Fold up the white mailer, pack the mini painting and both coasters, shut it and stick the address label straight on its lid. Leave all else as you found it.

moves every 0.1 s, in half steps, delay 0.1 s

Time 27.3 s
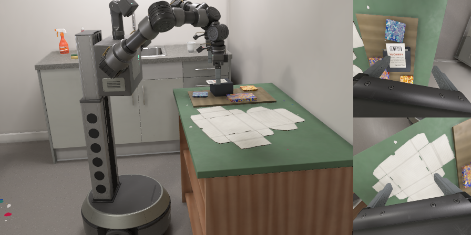C520 R546604665500600500508500600110e486528647 L548607789500600500508500600110e507530835

hold
B500500498
B500500492
B500500484
B500500475
R499500496 B500500467
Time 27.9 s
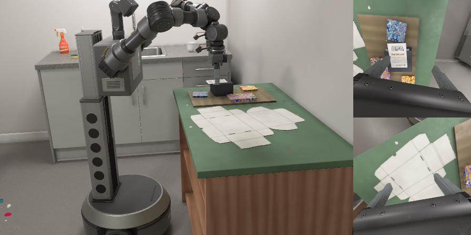C520 R544604661500600500511500599110e481528644 L549607785500600500511500599110e510530832

L499500496 B500500460
B500500452
R497500499 L499498498 B500500446
R497500499 L499498498 B500500440
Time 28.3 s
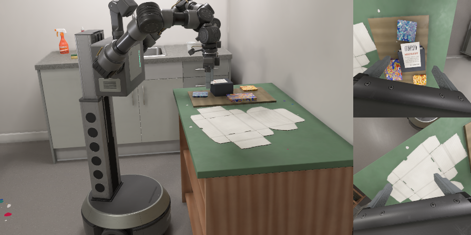C520 R531604645500600500523500597110e467528636 L551607768500600500523500597110e520530818

B500500434
R498500497 L499500498 B500500428
B500500424
B500500419
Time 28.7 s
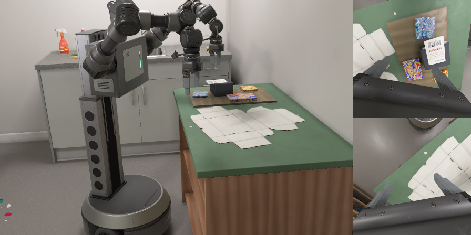C520 R508604624500600500541500591110e442528627 L552607740500600500541500591110e530530794

L499498498 B500500416
B500500413
B500500413
R499498502 B500500411
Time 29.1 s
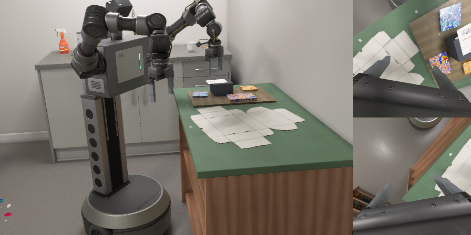C520 R475604604500600500562500579110e410528623 L544607706500600500562500579110e536530764

B500500410
B500500412
B500500414
B500500414
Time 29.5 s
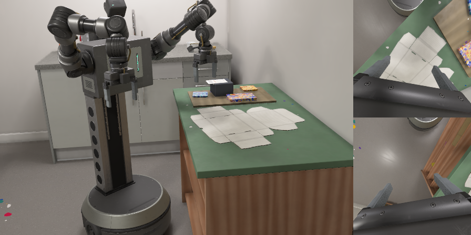C520 R435604592500600500579500561110e377528627 L528607674500600500579500561110e535530732

B500500418
B500500422
B500500427
B500500431
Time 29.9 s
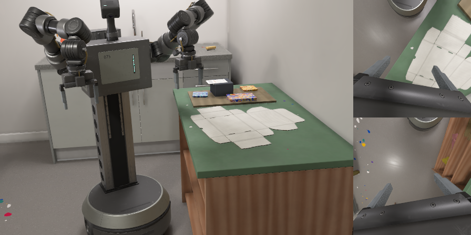C520 R397604591500600500591500541110e350528637 L507607649500600500591500541110e527530704

B500500437
B500500443
R502500500 B500500449
L502500502 B500500457
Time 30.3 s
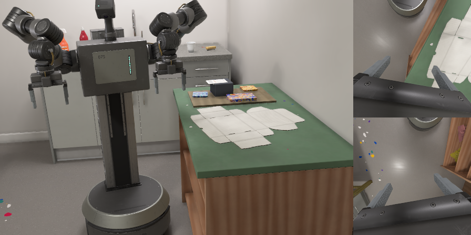C520 R369604596500600500597500524110e331528649 L487607634500600500597500524110e517530685

B500500464
R504498502 B500500472
B500500480
L502500502 B500500488
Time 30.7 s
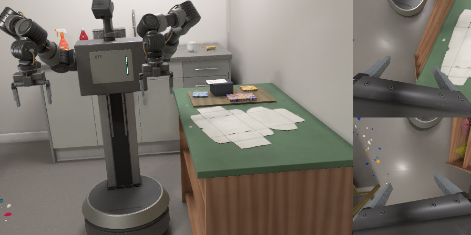C520 R354604600500600500599500515110e323528656 L475607627500600500599500515110e511530677

R502500500 L504500502
hold
hold
hold
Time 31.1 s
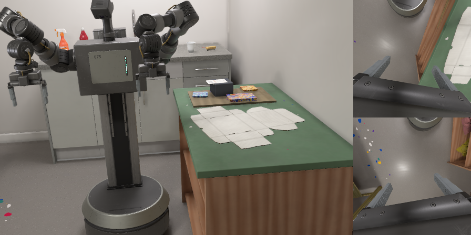C520 R352604601500600500599500514110e322528656 L474607626500600500599500513110e511530676

R500500500
hold
hold
hold
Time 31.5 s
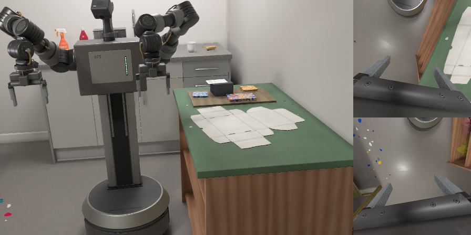C520 R353604601500600500599500514110e322528656 L474607626500600500599500514110e511530676

B503500500
B509500500
B517500499
B526500499
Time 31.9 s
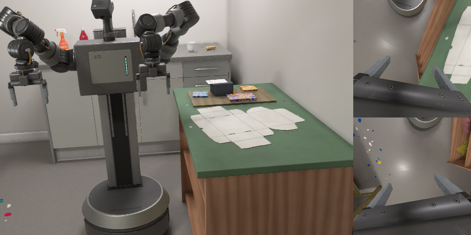C520 R353604599500600500599500514110e323528653 L474606625500600500599500514110e511530673

B534500498
B541500498
B547500498
B554500498
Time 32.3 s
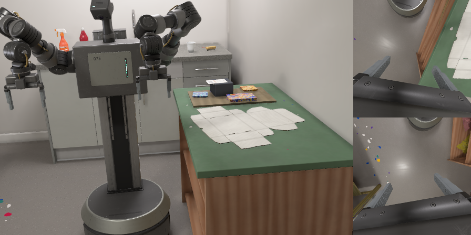C520 R354604585500600500599500513110e324528638 L476607609500600500599500513110e513530657

B560500497
B564500497
B568500497
B571500497
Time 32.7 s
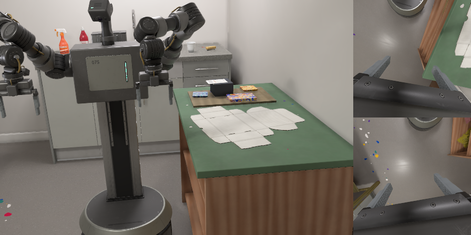C520 R356604561500600500599500513110e327528613 L478607584500600500599500513110e516530630

B575500497
B576500497
B576500497
B576500496
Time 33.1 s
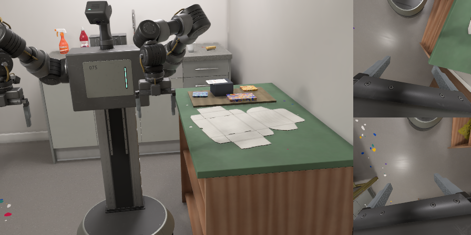C520 R359604531500600500599500512110e330528583 L481607554500600500599500512110e519530599

B575499496
B574499496
B570500498
B566500500
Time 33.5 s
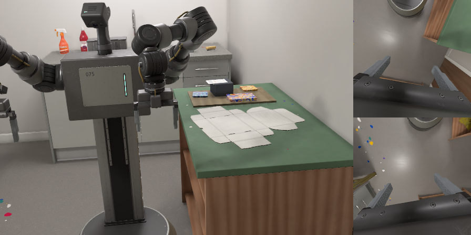C520 R360604501500600500599500510110e332528554 L482607523500600500599500510110e521530568

B561500499
B556500497
B550500498
B542500498
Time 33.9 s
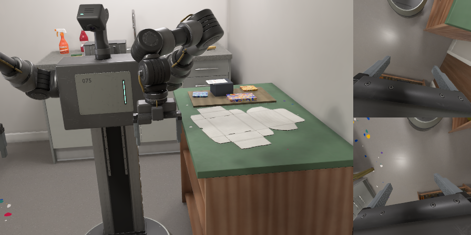C520 R363604475500600500599500510110e334528531 L485607496500600500599500510110e523530545

B536500498
B528500499
B519500499
B511500500
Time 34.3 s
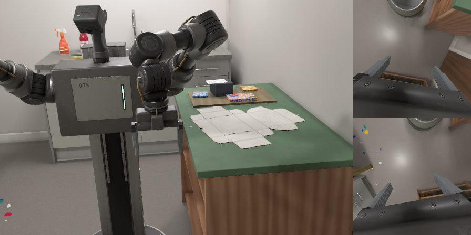C520 R363604463500600500600500510110e335528520 L486607484500600500600500510110e524530532

hold
B500500505
B500500511
B500500518
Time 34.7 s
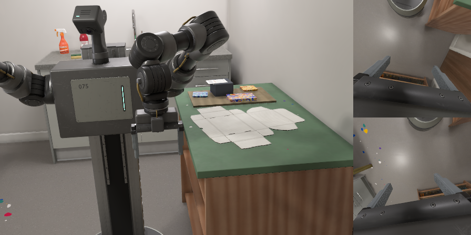C520 R364604462500600500599500510110e336528518 L486607483500600500599500510110e525530532

B500500524
R504500497 L504502499 B500500531
B500500537
B500500543
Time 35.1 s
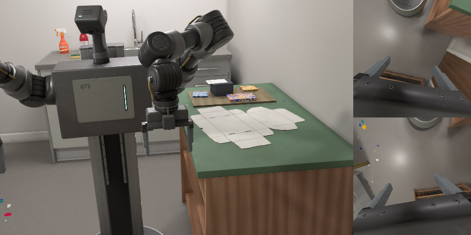C520 R376604457500600500598500518110e345528510 L496607488500600500598500518110e532530541

B500500548
R502500500 B500500554
B500500559
L502498502 B500500564
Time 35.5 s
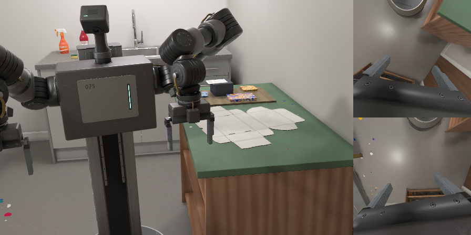C520 R398604452500600500595500531110e361528499 L513607499500600500595500531110e541530557

B500500568
B500500573
B500500576
R502500500 B500500579
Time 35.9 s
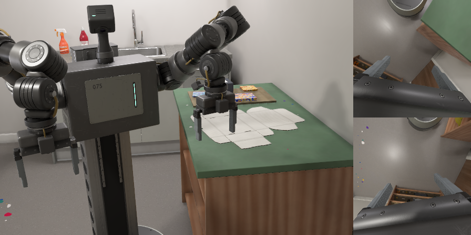C520 R430604450500600500587500549110e385528489 L533607518500600500587500549110e550530582

B500500583
B500500585
L501500503 B500500587
B500500589
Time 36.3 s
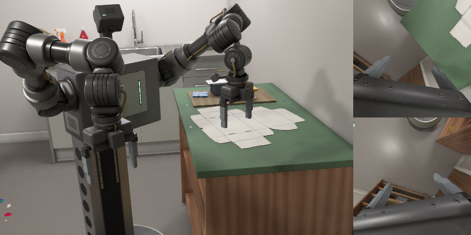C520 R469604455500600500573500568110e416528482 L553607546500600500573500568110e554530612

B500500591
B500500592
B500500592
B500500591
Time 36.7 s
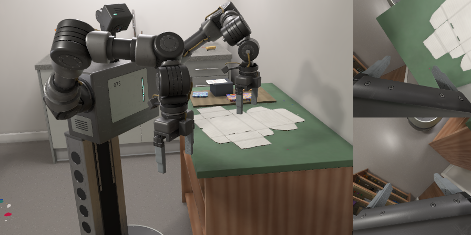C520 R512604474500600500550500586110e450528484 L566607585500600500550500586110e550530645

R499498501 B500500591
B500500588
B500500587
B500500585
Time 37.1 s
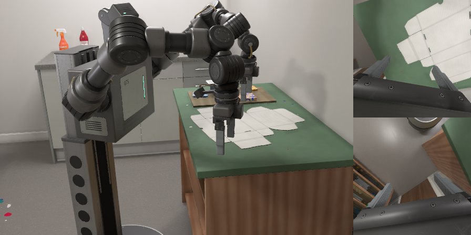C520 R540604496500600500530500595110e481528494 L569607617500600500530500595110e537530675

B500500582
B500500579
B500500575
B500500573
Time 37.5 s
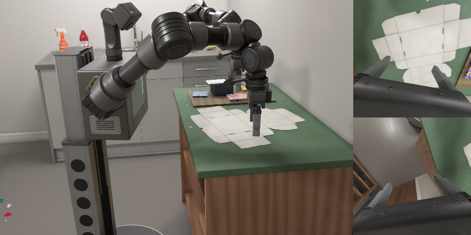C520 R564604526500600500507500600110e506528510 L564607650500600500507500600110e521530699

R499500498 L499500498 B500500569
B500500563
B500500558
R498500498 B500500553
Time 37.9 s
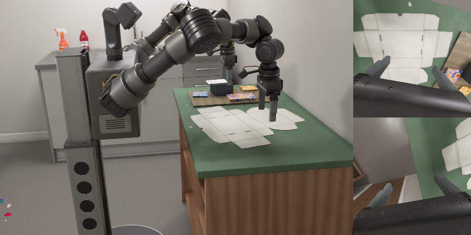C520 R578604553500600500488500599110e524528526 L554607675500600500488500599110e503530714

B500500547
L500498498 B500500541
R500500498 B500500535
R500500496 B500500529
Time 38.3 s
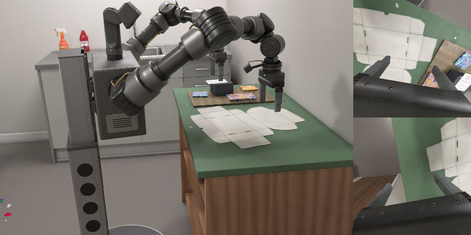C520 R584604574500600500475500597110e534528538 L545607691500600500475500597110e490530723

L500500498 B500500523
L500500498 B500500517
R498498498 L500500496 B500500510
hold
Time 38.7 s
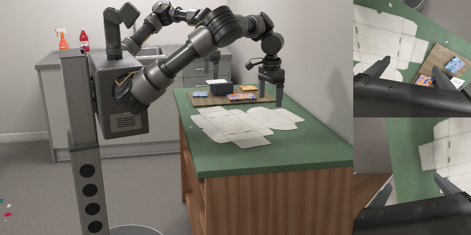C520 R586604583500600500470500595110e537528544 L540607698500600500470500595110e485530726

R500500498
hold
hold
L500500502
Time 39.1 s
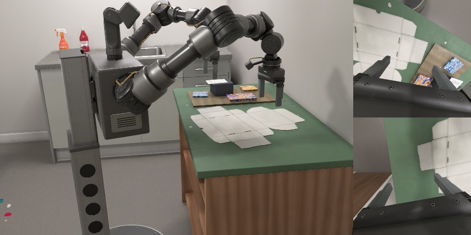C520 R586604583500600500469500595110e537528544 L540607698500600500469500595110e485530726

hold
hold
hold
R502502506500484500500 L504502500500516500500e499490490
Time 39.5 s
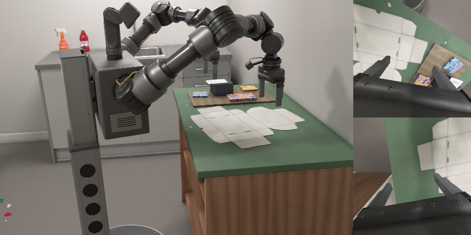C520 R586604583500600500469500595110e537528544 L540607698500600500469500595110e485530726

R503504516500468500496 L510504501500532500496e499484482
R505508524500452500500 L516508503502548500500e503486478
R504512530498442500494 L520512503502558500494e509494479
R506518534498430498500 L524516503500570500500e511498479
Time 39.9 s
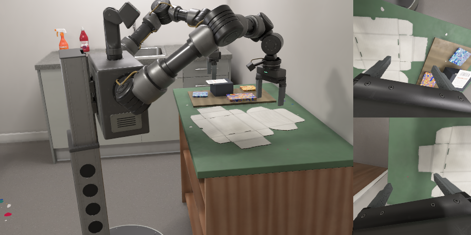C520 R587606587500600500442500582104e538528548 L543608698500600501499499600104e485528722

R506522538500420498496e510510529 L528518504500580500496
R507526543500412498500e516520527 L530522504502590498500
R507528547500406498497e518522531 L532526502502594498497e523516487
R509534549500398498500e518524535 L534532502502602498500e526526494
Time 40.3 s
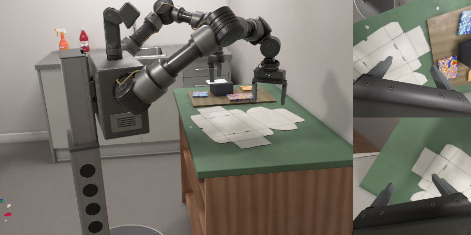C520 R588611596501600499406502535097e540531554 L549613699501600502556498583097e489529718

R509536553500394498496e518526535 L536536504500606498496e528532496
R509540553500394498500e520532535 L536536504500608498500e526534498
R509540555500392498497e522536535 L536538502500610498497e528536496
R509542553502392498500e520538535 L536538500500608498500e528538498
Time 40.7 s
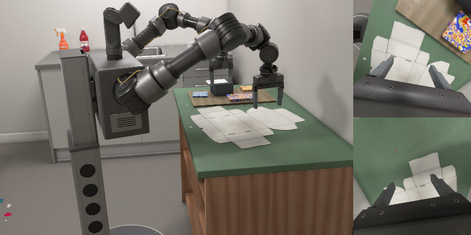C520 R590618606502600501407502462090e544537562 L556620700502600500597498523090e495536717

R509544553502392498496e518538537 L536540502500608496496e526538496
R507542551502396498500e516538537 L534540502500604496500e526540496
R507540551502400498500e512536541 L532538504500600498500e527538492
R507540547502406498500e512536539 L530536502500594498500e527540490
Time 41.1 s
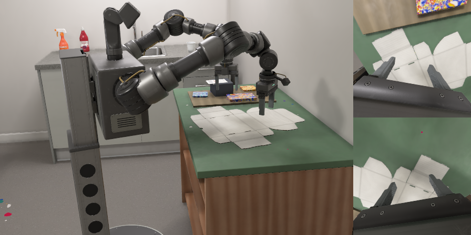C520 R592627617501600504457504410086e547544570 L563628700503600498587496452086e500544715

R506538540502414498495e508534539 L528534502500586498495e525538489
R504534536502424498500e508534537 L526532502498578498500e523536487
R504530532502434500500e504528534 L522528501498568498500e519532487
R502524526502444500500e502526530 L516522501500556498500e517526489
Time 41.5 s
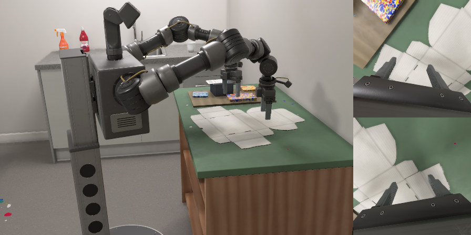C520 R593635625499600505516505401081e549551578 L569635700502600495544495410081e505551713

R503518520500458500500e503522524 L512516501500542498500e513522489
R501510510500476500500 L506510500500524500500e508514493
hold
L500500500
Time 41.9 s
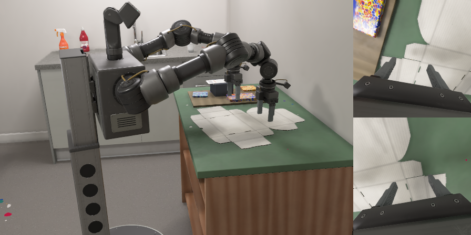C520 R594637627498600505531505405081e549554582 L570637701501600495530495405081e507554711

hold
hold
R502518496 L504518494
R504538494 L509536491500502500500
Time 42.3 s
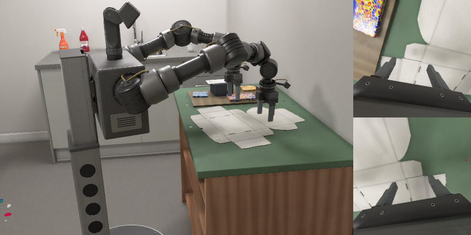C520 R594638627498600505530505405081e549555581 L570638700502600495530495405081e507555711

R504556496500502500500 L509554491
R504560500 L506560494
R500558502 L500558498
R498548504 L500548500
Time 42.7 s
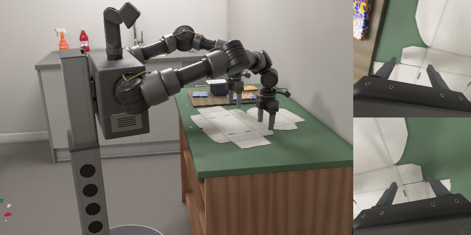C520 R594650627498600505529505405081e551562581 L572650699501600495530495405081e510563710

R498536502 L500534498
R498526502 L500528498
R500516500 L500516498
hold
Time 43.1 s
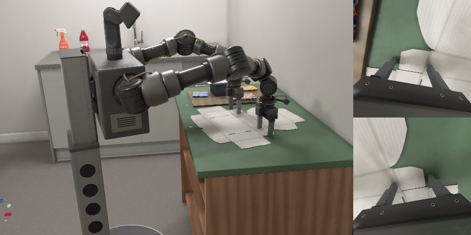C520 R594655627498600505529505405081e552566581 L572655699501600495530495405081e511566710

hold
R500502504 L502502496
R500502508 L503502490
R497502512 L505502488
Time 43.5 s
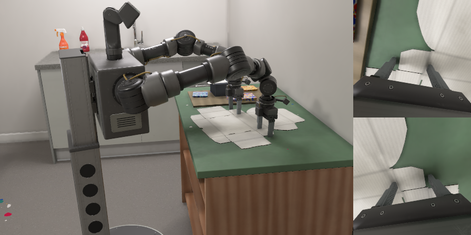C520 R594655628498600504529505404081e552566582 L572655698501600496530495405081e511566709

R497502512 L503500490
R498498508 L502496494
R498492504 L502492496
R500484502 L502486498
